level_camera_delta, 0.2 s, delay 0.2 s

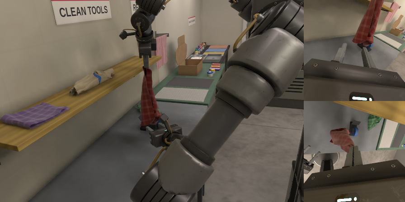R -41 220 946, -4 90 43, 1 -43 90, 2. L -23 443 790, -44 13 89, 90 0 44, 44. Base. Camera 637, -3 38 92, 100 8 0

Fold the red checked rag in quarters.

R499500503498525500498 L505504518501493500500 B500500500
